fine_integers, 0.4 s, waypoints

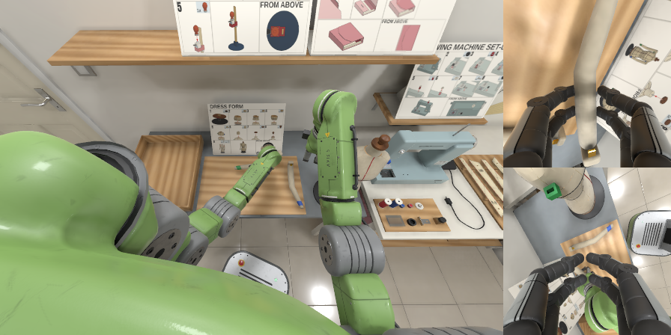R 530 -23 1133, 21 -3 -98, -98 -4 -21, 2, tips 18 -11 144, 18 6 145, -18 10 145, -18 -8 144. L 612 176 854, 45 21 -87, 58 67 46, 24, tips 18 22 146, 18 -18 146, -18 -22 146, -18 20 146. Base. Camera 96 28 1664, 48 21 -85, 40 -92 0
53036,-2339,113295,-21604,20926,-2588,188,1844,-1144,14448,1842,645,14522,-1842,958,14472,-1842,-832,14445,61241,17643,85367,10155,25451,5268,2424,1837,2217,14587,1842,-1807,14606,-1842,-2167,14610,-1842,2019,14591,0,0,0

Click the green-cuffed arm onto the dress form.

49144,1435,113265,-16727,22510,-913,5420,1844,-3471,14615,1842,3540,14667,-1842,3524,14616,-1842,-3560,14599,58957,17146,88825,4950,23668,6410,968,1836,-436,13379,1842,1990,12471,-1842,1674,12569,-1842,-1797,12550,5,11,3
